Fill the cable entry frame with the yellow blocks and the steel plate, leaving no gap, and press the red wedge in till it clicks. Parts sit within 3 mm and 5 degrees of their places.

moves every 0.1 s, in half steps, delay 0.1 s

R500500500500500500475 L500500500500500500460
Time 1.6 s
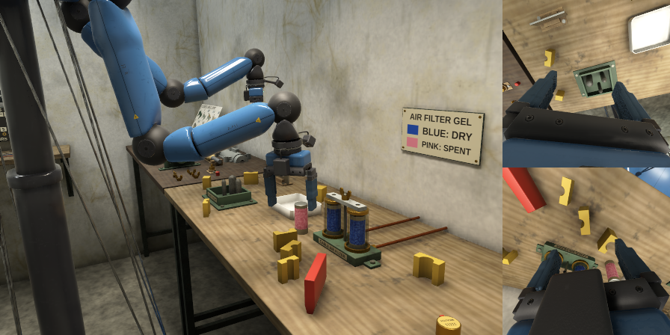C513 R522577476505600501415504552094e441537483 L505544620502600500497501400094e432511597

R498500496500498500500 L500500494500500500460
R496500492498496500500 L500500484500502498460
R494500488494490498500 L499504470502508496500
R492502486492482496500 L497508458502516492460
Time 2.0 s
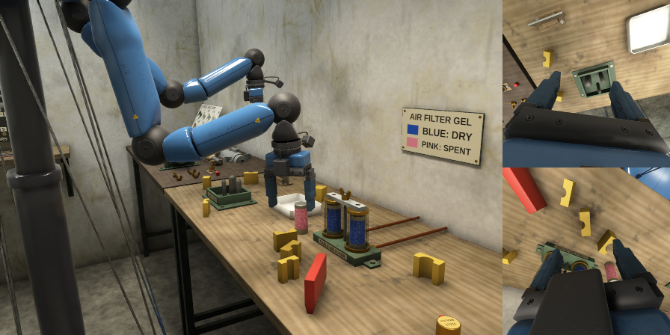C513 R521577475505600500413505550080e441537483 L505545618503600501495501400076e431512596

R491504482490476496500 L491512450504524488471
R491504478488472498500 L486516446506532486500
R491504478486468498500 L482520443506534488500
R491506478484468496500 L478522445504536490500
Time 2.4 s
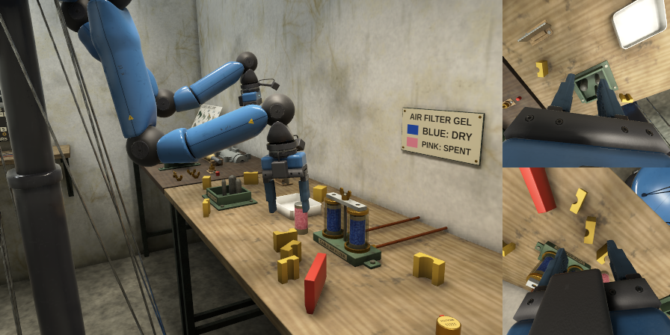C513 R520578471508599494406510531069e438537483 L503548607512599503476506403039e425519590

R491508478482468497500 L473524447504536490500
R493508478482468499500 L469526449506536490500
R493508478484468500500 L465526451506536492500
R493508478484468500500 L463528451506536496500
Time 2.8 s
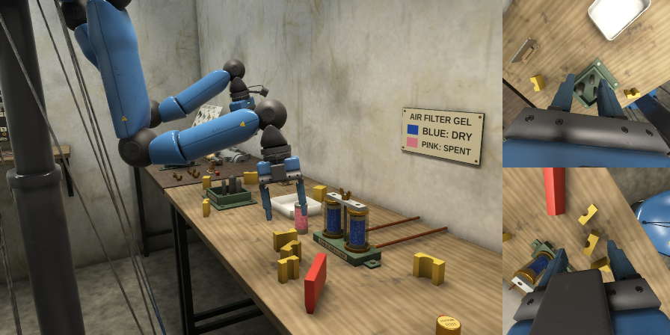C513 R518579466513598483401514505069e433538484 L496553595520598503451513414039e414527584

R491510478482468501500 L461532453506538498500
R493512478482468501500 L459534455506538498500
R495514480482468501500 L455534459506536500500
R495514482482470503500 L455534461506536502500
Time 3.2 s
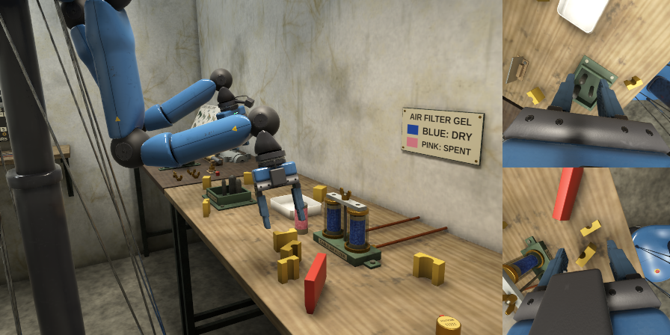C513 R516582461517595475403512479069e428538484 L488560585523597502429518432039e402532580

R496514484482470503500 L453536463506538504500
R496516486482472503500 L453538465506538506500
R498514488484476504500 L453540471504536508500
R500510492488482504500 L453542473504536510500
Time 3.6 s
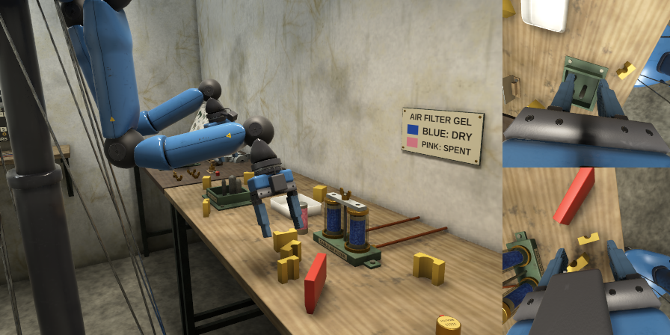C513 R515585458521592466410505457069e424538485 L477568577519598501412518456039e391536577

R500510494492488504500 L453542477504534510500
R500510496494492502500 L453544481504534512500
R500506498 L454544487504534514500
L458542491504532514500
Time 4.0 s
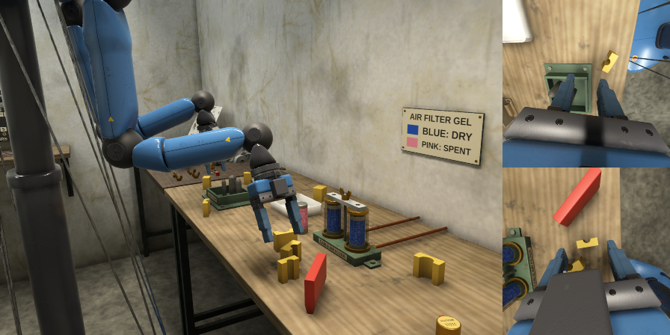C513 R515588456522590462414500449069e423538485 L465579572510600500402509485039e382537577

R500500500500500500500 L464540493502528514500
L472536497502522512500
L480530499500514508500
R500498500 L488522502500508504500
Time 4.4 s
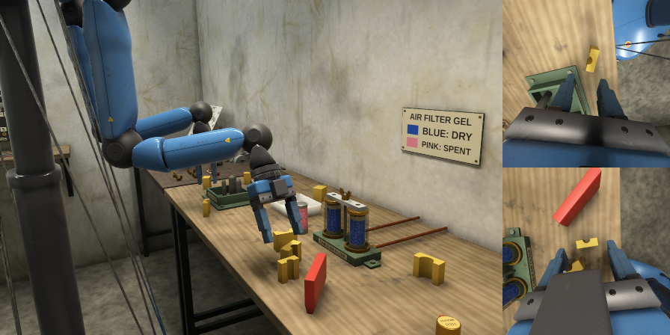C513 R515588456522590462414500449069e423538485 L459587571501600500400501502039e379538577

L494514502
hold
hold
L500500500
L500512500
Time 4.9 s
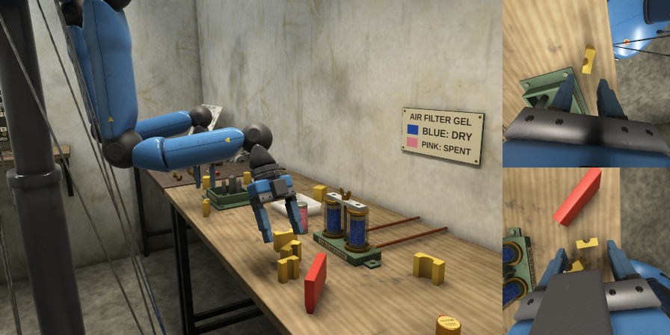C513 R515588456522590462414500449069e423538485 L458589572500600500400500503039e379538577

L500526500
L500536500
L500542500500502500500
L500540500
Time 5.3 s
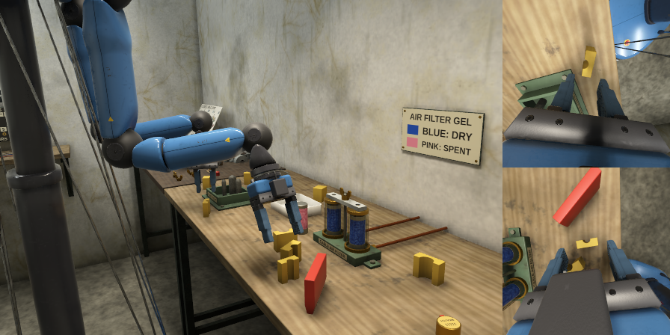C513 R515588456522590462414500449069e423538485 L458596572500600500400500504039e378538577

L500534502500500500500
L500524502
L500514500
hold
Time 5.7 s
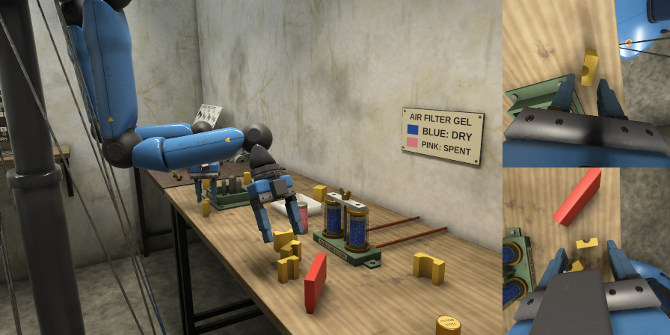C513 R515588456522590462414500449069e423538485 L458602572500600500400500504039e379538577

hold
hold
L500500500500500500461
hold
hold
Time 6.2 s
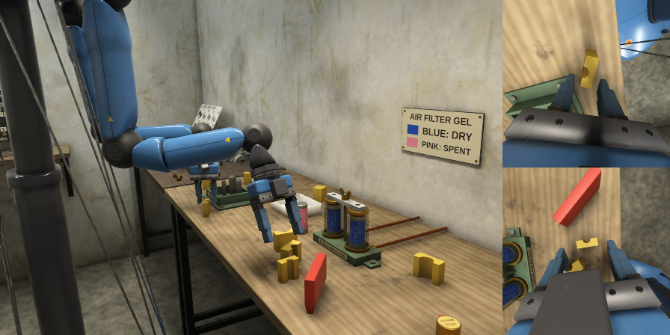C513 R515588456522590462414500449069e423538485 L458603572500600500400500504039e379538577

hold
hold
hold
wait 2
L500490500
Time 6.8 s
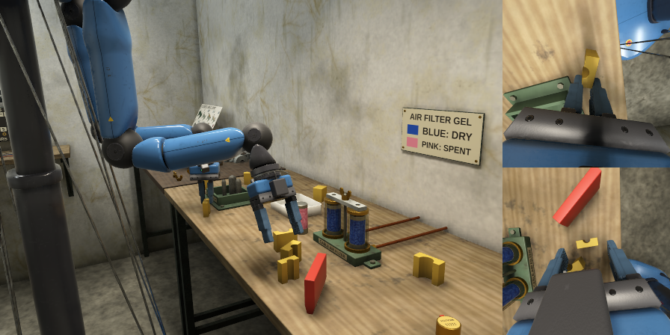C513 R515588456522590462414500449069e423538485 L458603572500600500400500504017e379538577

L500480500500502500500
L500474500500510500500
L500472502500518500500
L500476502500526500500
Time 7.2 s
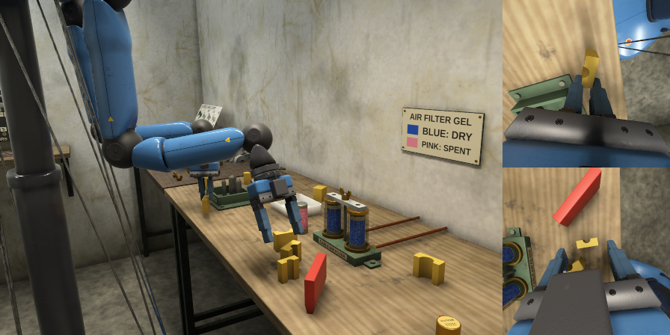C513 R515588456522590462414500449069e423538485 L458598572500600500400500509017e379538577

L502480502500534500500
L504480504500536500500
L506480504500536500500
L504482506500536502500
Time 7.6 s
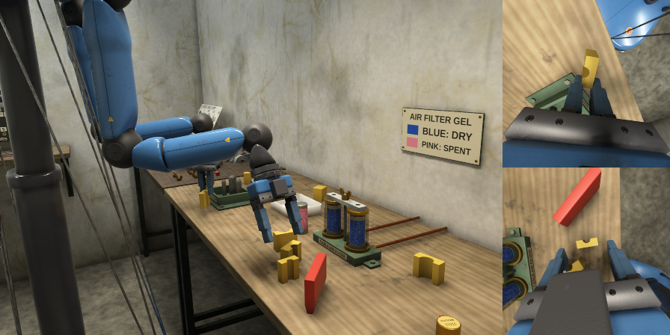C513 R515588456522590462414500449069e423538485 L459594572500600500405500530017e379538577

L504484506500536502500
L504484506500536500500
L504482508500536500500
L506482510500536500500
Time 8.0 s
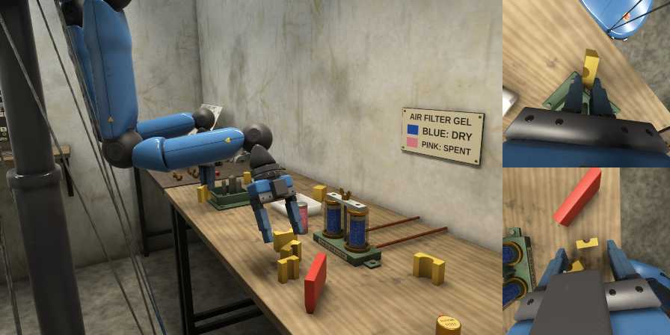C513 R515588456522590462414500449069e423538485 L460591574500600500417500556017e380537577

L508484508500536500500
L508486508500536500500
L508486510500536500500
L508486510500538500500
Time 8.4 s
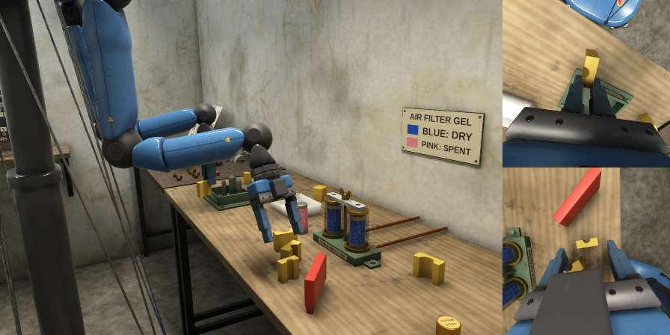C513 R515588456522590462414500449069e423538485 L461587576500600500435500576017e382537577

L508486510500538500500
L508486512500536500500
L508486512500536500500
L508488510500536500500
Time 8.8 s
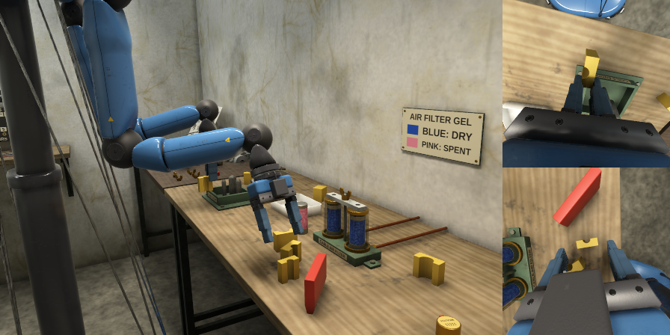C513 R515588456522590462414500449069e423538485 L463584579500600500463500593017e385537578

L510490512500536500500
L510490512500536500500
L510488512500536500500
L510488512500536500500
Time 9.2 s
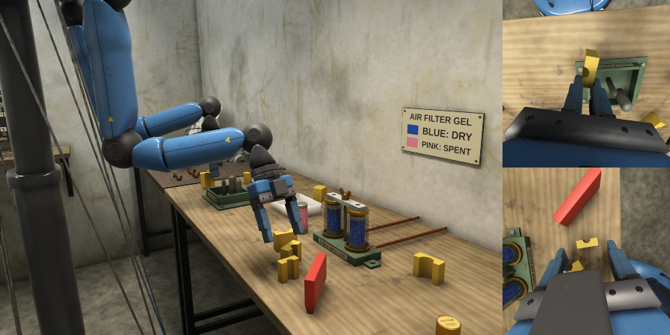C513 R515588456522590462414500449069e423538485 L465582581500600500487500599017e386537578

L510490514500536500500
L508492514500536500500
L510492514500536500500
L510492512500536500500
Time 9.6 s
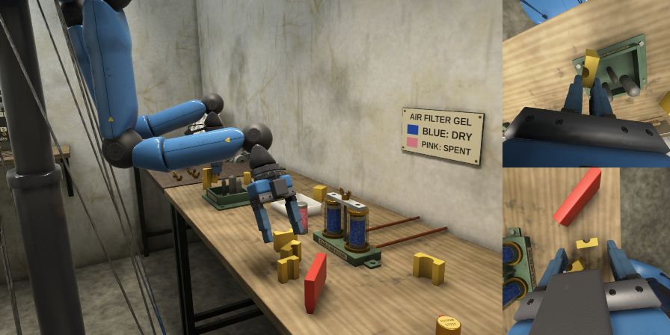C513 R515588456522590462414500449069e423538485 L467580584500600500518500598017e390536579

L510492512500536500500
L510492514500536500500
L510492516500536500500
L512494514502536500500
